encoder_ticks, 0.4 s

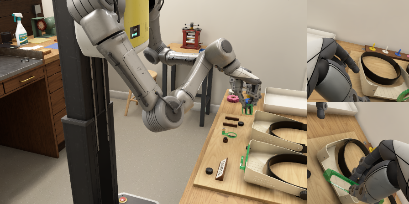R joints 33 3 -61 105 -7 -98 41, 528 87 995, 13 -22 -97, 91 41 3, 0, tips 17 41 134, 26 58 135, 7 57 135, -11 47 60. L joints -12 38 -20 128 19 -37 71, 504 234 991, 30 -71 -64, -95 -31 -10, 33, tips 13 -17 134, 16 -85 135, 7 -47 80, -11 -43 71. Torso joints 881. Base. Camera 571 -1009 1466, -33 85 -40, 93 36 0
2421,2084,1355,3247,1965,935,2515,0,17,41,134,26,58,135,7,57,135,-11,47,60,1906,2475,1826,3503,2266,1628,2856,33,13,-17,134,16,-85,135,7,-47,80,-11,-43,71,881,0,0,2048

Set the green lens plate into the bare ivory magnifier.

2362,2072,1404,3211,1970,1022,2804,0,17,58,127,24,51,132,6,47,130,-11,47,60,1903,2466,1828,3489,2271,1640,2858,33,13,-16,134,17,-85,135,7,-47,80,-11,-43,71,880,0,0,2048
